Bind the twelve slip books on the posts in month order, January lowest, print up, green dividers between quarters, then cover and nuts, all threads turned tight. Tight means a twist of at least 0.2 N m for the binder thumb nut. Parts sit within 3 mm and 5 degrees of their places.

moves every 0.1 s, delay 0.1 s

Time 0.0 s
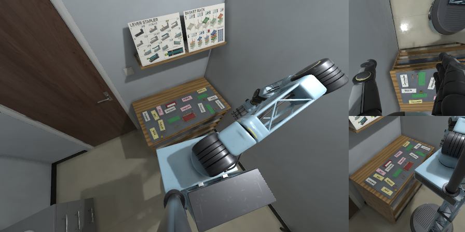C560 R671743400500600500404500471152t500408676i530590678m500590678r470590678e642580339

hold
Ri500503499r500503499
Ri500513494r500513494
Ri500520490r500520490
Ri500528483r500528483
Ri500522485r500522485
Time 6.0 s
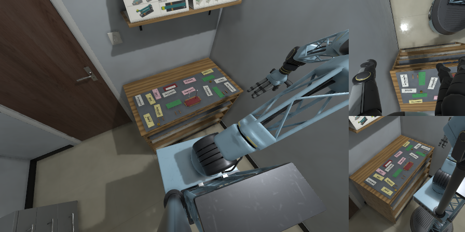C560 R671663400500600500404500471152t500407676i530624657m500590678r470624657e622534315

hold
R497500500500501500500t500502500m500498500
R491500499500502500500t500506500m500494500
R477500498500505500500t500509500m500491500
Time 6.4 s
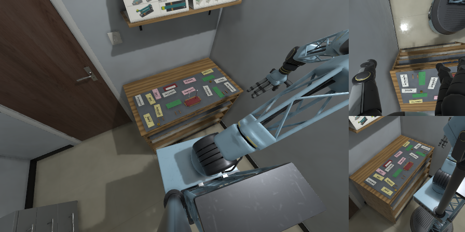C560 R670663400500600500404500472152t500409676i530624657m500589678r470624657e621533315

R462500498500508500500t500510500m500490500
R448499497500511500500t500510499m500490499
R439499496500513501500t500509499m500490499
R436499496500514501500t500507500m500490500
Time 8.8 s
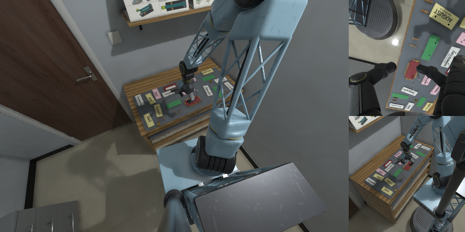C560 R520674390501600500436501577046t500463665i530618663m500532663r470618663e548510330

R483503499i500505496r500505496e493502505
R494501500500501501500i500503497m500502500r500503497e498501501
hold
hold
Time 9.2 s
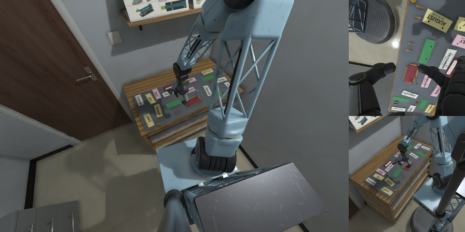C560 R513675389500600500440500580053t500461662i530623658m500537665r470623658e543511332

R500500500
hold
B500500499
B500500494
B500500486
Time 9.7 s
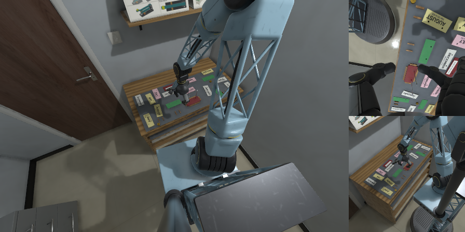C560 R513675389500600500440500580053t500460662i530625657m500537665r470625657e543511332

B500500477
R501500500 B500500470
B500500463
B500500456
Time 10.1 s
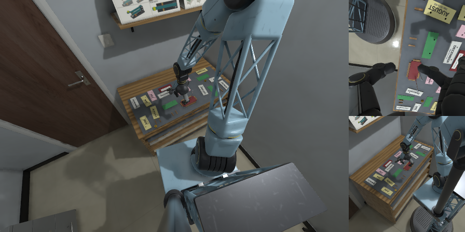C560 R513675389500600500440500580053t500460662i530625657m500537665r470625657e543511332

R501500500 B500500450
B500500444
B500500438
B500500433
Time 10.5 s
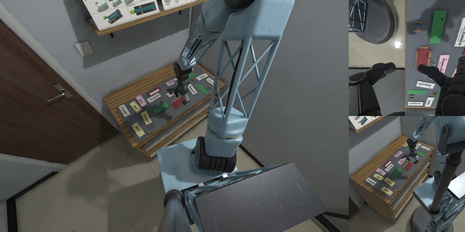C560 R513675389500600500440500580053t500460662i530625657m500537665r470625657e542511332

B500500429
R501500501 B500500426
B500500424
B500500422
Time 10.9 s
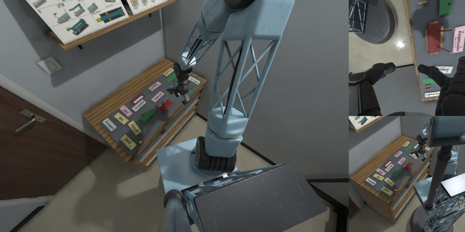C560 R514675390500600500440500580053t500460662i530625657m500537665r470625657e542511332

B500500420
B500500419
B500500420
B500500421
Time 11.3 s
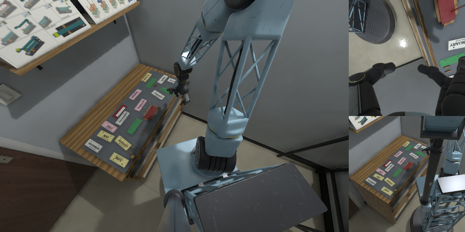C560 R514675390500600500440500580053t500460662i530625657m500537665r470625657e542511332

B500500423
B500500426
B500500430
B500500434
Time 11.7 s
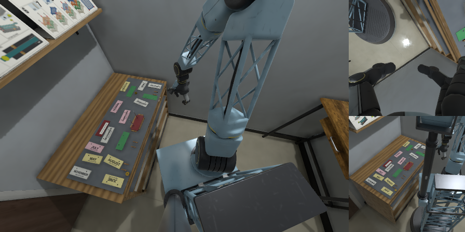C560 R514675390500600500440500580053t500460662i530625657m500537665r470625657e542511332

B500500439
B500500444
R499500499 B500500450
B500500457
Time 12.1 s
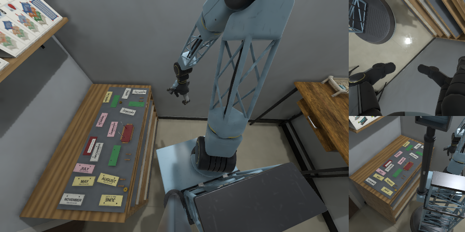C560 R514675390500600500440500580053t500460662i530625657m500537665r470625657e543511332

B500500464
B500500471
B500500478
R499499500 B500500486
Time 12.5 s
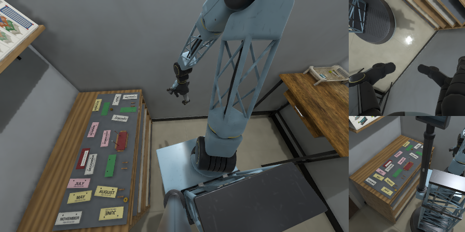C560 R513675390500600500440500580053t500460662i530625657m500537665r470625657e543511332

hold
R499500500 B501500503
B503500511
B504500520
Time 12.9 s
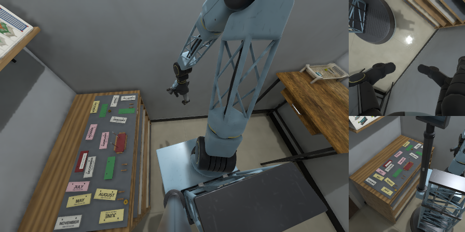C560 R513675390500600500440500580053t500460662i530625657m500537665r470625657e543511332

R499500500 B506500529
B508500538
B510500545
R499500500 B512501552
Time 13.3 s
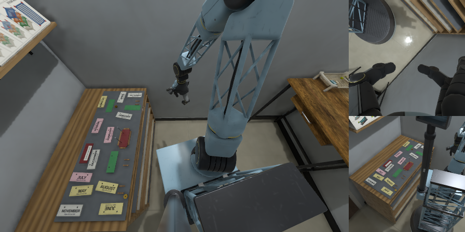C560 R513675390500600500440500580053t500460662i530625657m500537665r470625657e545511332

B514501558
B515501563
B515501568
B516501573
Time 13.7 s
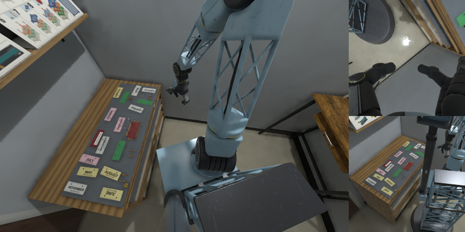C560 R513675389500600500440500580053t500460662i530625657m500537665r470625657e545511331

R499500499 B517501576
B518501577
B518501579
B518501579
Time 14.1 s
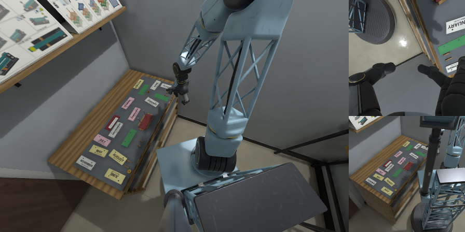C560 R513675389500600500440500580053t500460662i530625657m500537665r470625657e546511331

B518501579
B518501577
B517501574
B516501570
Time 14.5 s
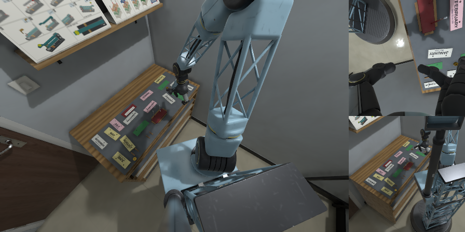C560 R513675389500600500440500580053t500460662i530625657m500537665r470625657e543511332

B515501565
B514501560
B512501554
R501500500 B510501547
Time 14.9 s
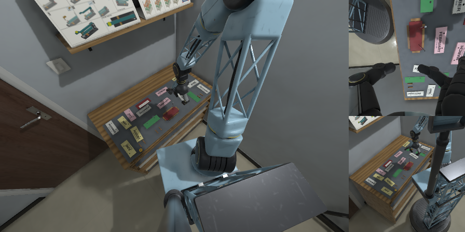C560 R513675389500600500440500580053t500460662i530625657m500537665r470625657e545511331

B509501539
B507501531
B505501522
R501499500 B503500514
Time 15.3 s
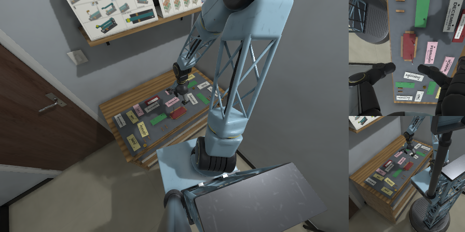C560 R513675389500600500440500580053t500460662i530625657m500537665r470625657e544511332

R502499500
hold
hold
hold
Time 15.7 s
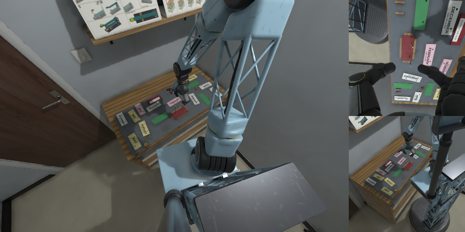C560 R513675390500600500440500580053t500460662i530625657m500537665r470625657e543511332

hold
R500501500
R501505501
R503513503500501500500
R505521504
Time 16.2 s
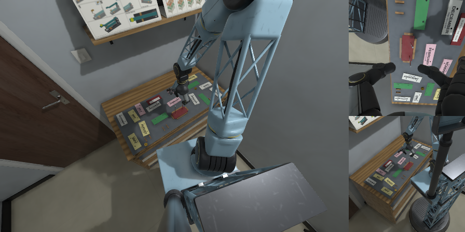C560 R513677390500600500440500580053t500460662i530625657m500537665r470625657e543511333

R506526504500501500500
R506526503500501500500
R505522502501501500500
R504515501501501500500
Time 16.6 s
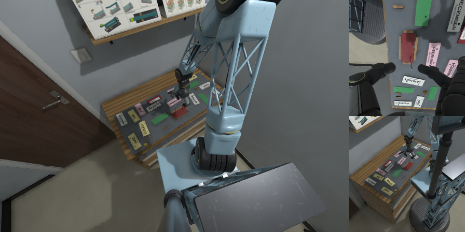C560 R516687391500600499442500581053t500460662i530625657m500537665r470625657e543516342

R502508500
hold
hold
hold
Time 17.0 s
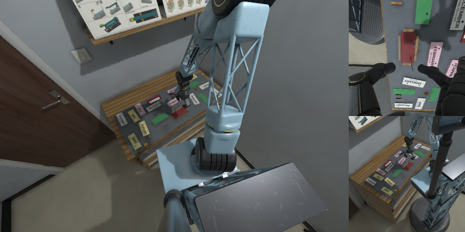C560 R516691392500600500442500582053t500460662i530625657m500537665r470625657e542519346

R500504500
R500508500
R500508500
R501505499
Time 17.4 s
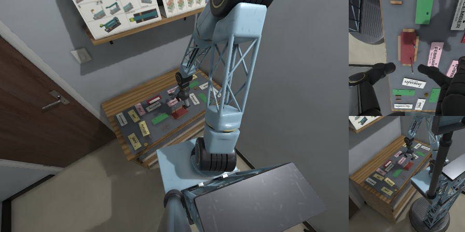C560 R516693392500600500442500582053t500460662i530625657m500537665r470625657e541519347

hold
R500500500
hold
hold
hold
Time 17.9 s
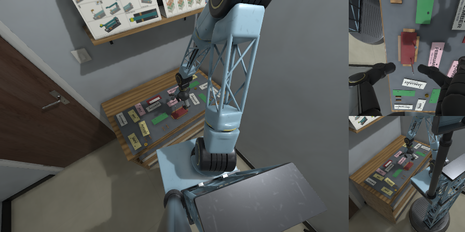C560 R516693392500600500442500582053t500460662i530625657m500537665r470625657e541520348

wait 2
R502500502500502500500
R504500505500506500500
R510500512500515500500
R517500520500524500500
R525500529500534500500
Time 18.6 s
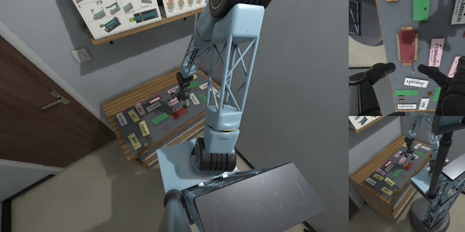C560 R518693394500600500451500587053t500460662i530625657m500537665r470625657e541521349

R531500534500541499500
R533502537500545499500
R533505538500546500500
R533512538500546500500
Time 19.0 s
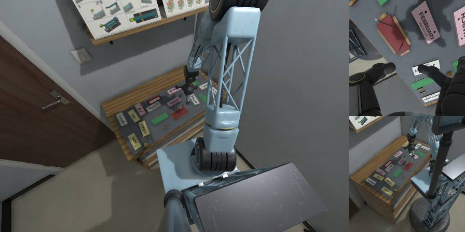C560 R530694408500600500507500600053t500460662i530625657m500537665r470625657e542524353

R533520537500545499500
R531527537501544499500
R530531535501541499500
R526529528501533499500
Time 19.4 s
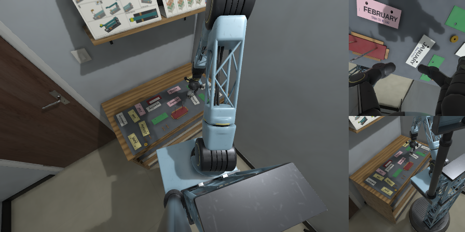C560 R544701424500600499569501573053t500460662i530625657m500537665r470625657e541534364

R518523520501524499500
R509513511501514499500
R503505505501506500500
R501501501
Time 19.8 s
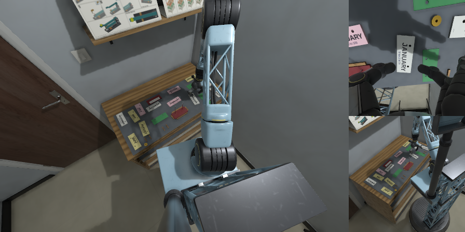C560 R552711433500600499591501540053t500460662i530625657m500537665r470625657e540545374

R501500500501500500500
hold
hold
hold
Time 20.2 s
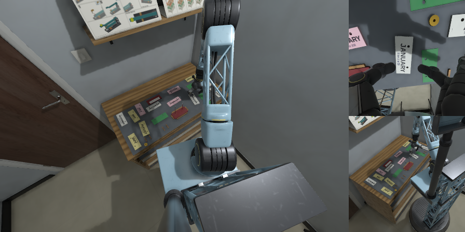C560 R553712434500600500592500540053t500460662i530625657m500537665r470625657e540545374

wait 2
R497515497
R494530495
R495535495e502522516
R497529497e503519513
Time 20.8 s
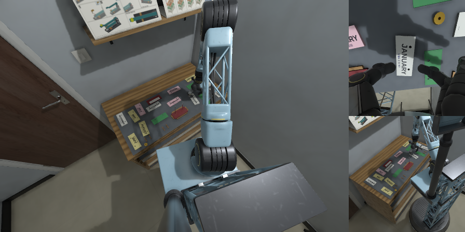C560 R551718433500600500592500540053t500460662i530625657m500537665r470625657e540548377

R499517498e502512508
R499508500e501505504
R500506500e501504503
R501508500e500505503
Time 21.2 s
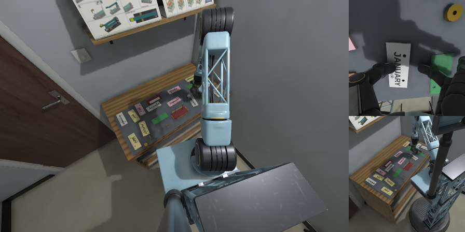C560 R551726432499600500592501540052t500461661i530625657m500537665r470625657e541554381

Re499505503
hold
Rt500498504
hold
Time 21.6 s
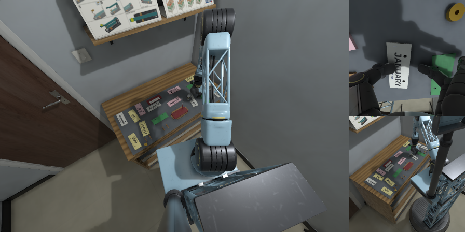C560 R550726432498600499592502540052t500462659i530625657m500537665r470625657e542554381

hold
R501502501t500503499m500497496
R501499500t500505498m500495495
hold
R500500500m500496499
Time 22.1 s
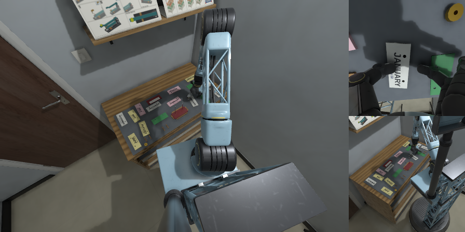C560 R551726432499600499592502540048t500463660i530625657m500534661r470625657e542554381

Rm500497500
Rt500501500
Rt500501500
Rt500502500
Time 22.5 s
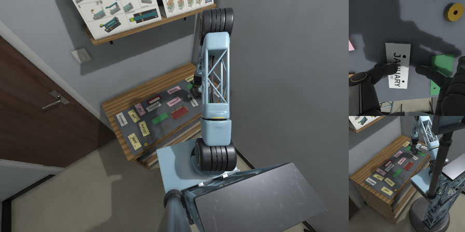C560 R551726432499600500592501540041t500466658i530625657m500530660r470625657e541554381

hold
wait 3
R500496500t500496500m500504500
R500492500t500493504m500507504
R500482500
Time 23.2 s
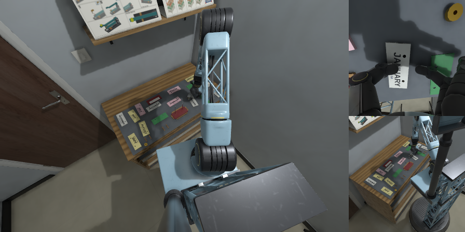C560 R551726432500600500592500540040t500467658i530625657m500531660r470625657e541554380

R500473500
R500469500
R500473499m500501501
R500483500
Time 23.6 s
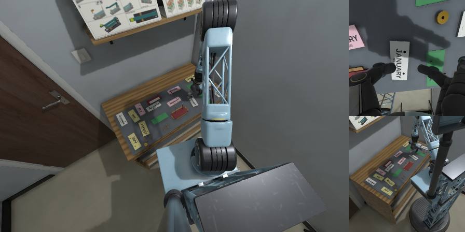C560 R551716432500600500592500540052t500461662i530625657m500537664r470625657e540546375

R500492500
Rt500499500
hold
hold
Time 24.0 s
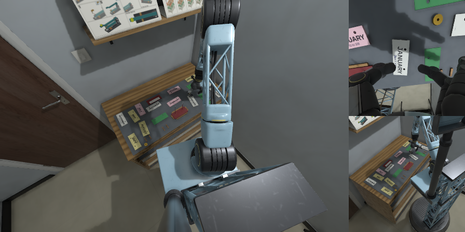C560 R551711432500600500592500540054t500460662i530625657m500537665r470625657e539543373

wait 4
R498503497
R496507493
R492517488500501500500
R491526486
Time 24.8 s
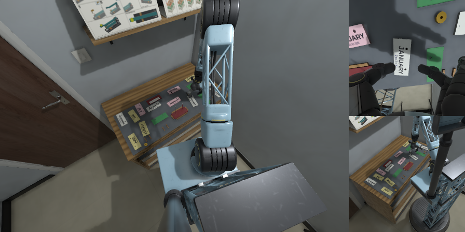C560 R550713430500600500592500540054t500460662i530625657m500538665r470625657e539544373

R493529489500501499500
R497526495
R499517498
R500508500t500502497m500498497
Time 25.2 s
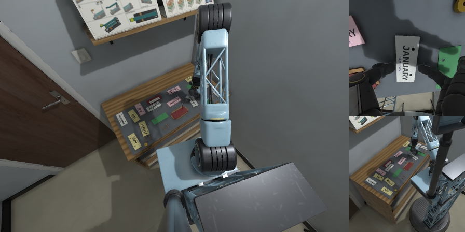C560 R547725426501600500592500539054t500460662i530625657m500537665r470625657e537550378

R500503500t500506496m500495496
R499503500t500505496m500495496
Rm500496498
Rm500497499
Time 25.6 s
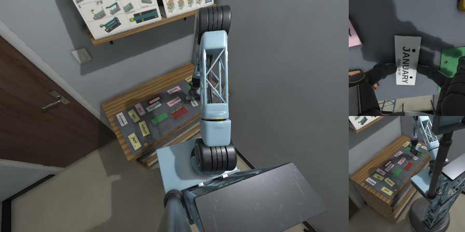C560 R547726426500600500592500539044t500465658i530625657m500533660r470625657e537552379

Rt500497503
Rt500499502i500497503m500495498r500497503
Rt500499500i500501500m500499500r500501500
Rt500504498
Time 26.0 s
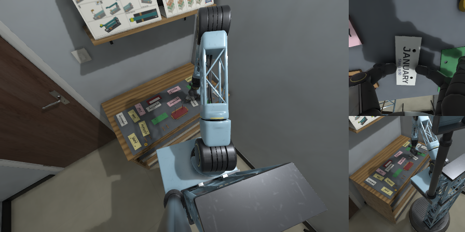C560 R547726426500600500592500539042t500463659i530624658m500529659r470624658e537552379

Rt500504499i500501499m500501501r500501499
hold
Rt500502500
hold
Rt500501500
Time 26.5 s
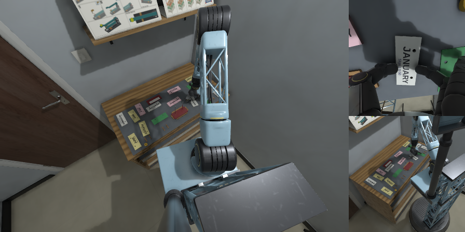C560 R547726426500600500592500539039t500468658i530623658m500530660r470623658e537552379

hold
Rt500499500m500502500
R500497500t500495501m500505501
R500491500t500493504m500507504
R500480500m500506504
R500471500
R500468500
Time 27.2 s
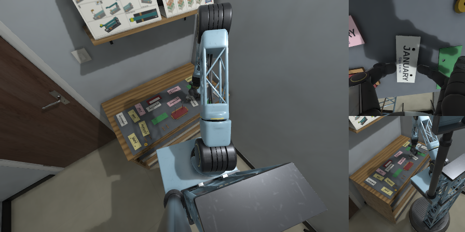C560 R547722426500600500592500539050t500462661i530623658m500536663r470623658e537549377

R500472500e503480484
R501482500e504487489
R501492500e502495495
R499498500e500499499
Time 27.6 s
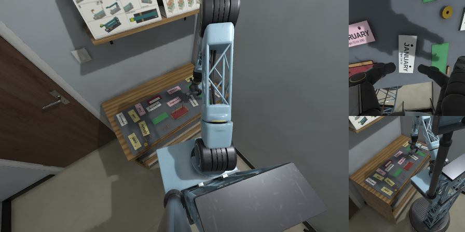C560 R547711426501600500592499538053t500461662i530623658m500537664r470623658e537541371

hold
hold
hold
hold
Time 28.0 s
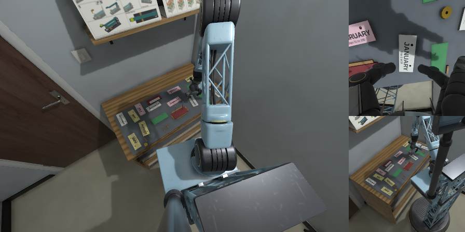C560 R547710426500600500592500539053t500461662i530623658m500537664r470623658e538541370

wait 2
R500505500
R500513501
R501525501
R501533500
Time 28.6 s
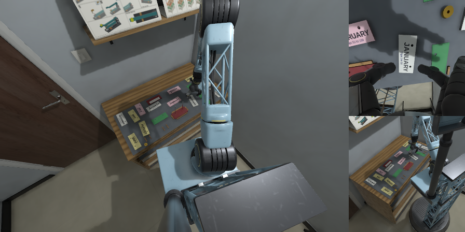C560 R547713427500600500592500539053t500461662i530623658m500537664r470623658e538542372

R500529499
R500519499t500502497m500498497
R500509500t500506496m500495496
R500505500
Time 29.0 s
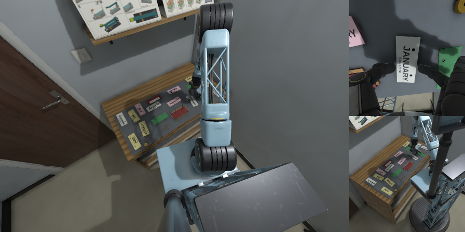C560 R547725426500600500592500539051t500462661i530623658m500536663r470623658e539551379

R500502500m500496498
Rt500501499m500496499
Rm500497500
Rt500501500
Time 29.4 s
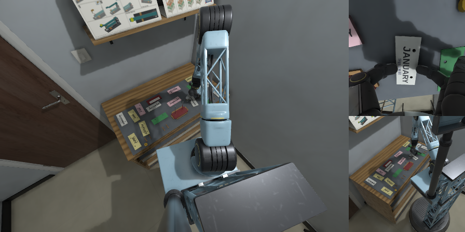C560 R547726426500600500592500539042t500466657i530623658m500531660r470623658e539552379

Rt500502500
hold
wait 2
R500497500t500497500m500504500
R500492500t500493504m500507503
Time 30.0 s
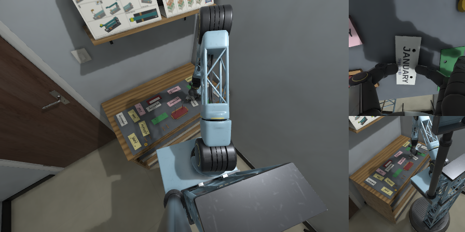C560 R547726426500600500592500539039t500468658i530623658m500530660r470623658e539552379

R500482500t500493505m500507504
R500474500
R500471500m500502502
R500474500
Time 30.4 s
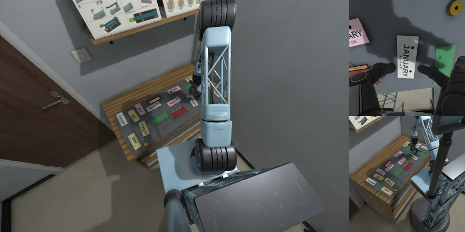C560 R547717427500600500592499539052t500461662i530623658m500537664r470623658e538547375

R500483500
R500493500
R500498500
hold
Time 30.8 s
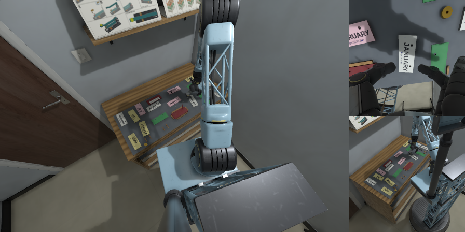C560 R547711426500600500592500539053t500460663i530623658m500537665r470623658e537541371

hold
hold
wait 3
R500506500
R500514500
